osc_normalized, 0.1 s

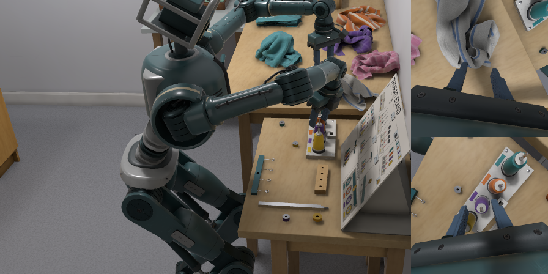R 437 65 95, -19 21 -96, 73 68 1, 46. L 479 359 159, 1 1 -100, -84 -54 -1, 46. Base. Camera 290 -1539 1021, -12 85 -52, 99 8 -9

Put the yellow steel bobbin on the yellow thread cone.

[-0.090, -0.007, 0.058, -0.065, -0.059, -0.010, 0.16, 0.000, 0.000, 0.000, 0.000, 0.000, 0.000, 0.17, 0.000, 0.000, 0.000]
